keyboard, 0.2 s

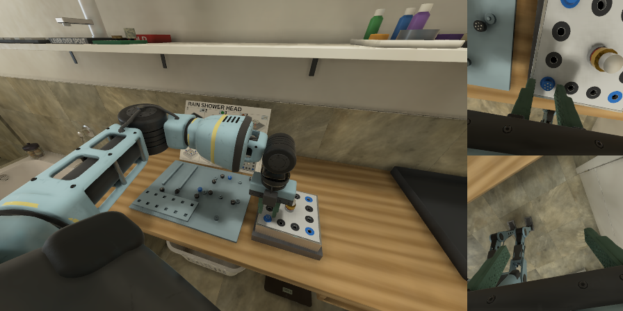R 447 203 -101, 0 100 0, 85 0 -53, 110. L 100 415 295, 0 100 0, 94 0 -34, 29. Base. Head 32 36. Camera 519, 0 59 81, 100 0 0

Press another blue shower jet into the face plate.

L> a14 r8 w28 e4
